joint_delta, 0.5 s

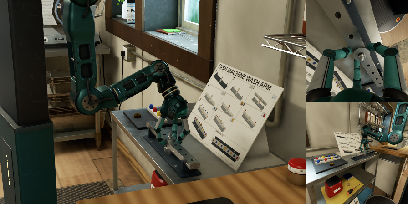R joints 6 -5 117 -35 -92 -124, 362 -95 54, 0 0 -100, -34 94 0, 36, tips 0 -19 151, 32 18 152, -19 11 150. Torso joints 778. Base. Camera -443 -1240 621, 51 81 -29, 85 -53 1

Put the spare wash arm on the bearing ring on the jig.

R500502505500495496506t500497500i503501500m497501500 B500500500
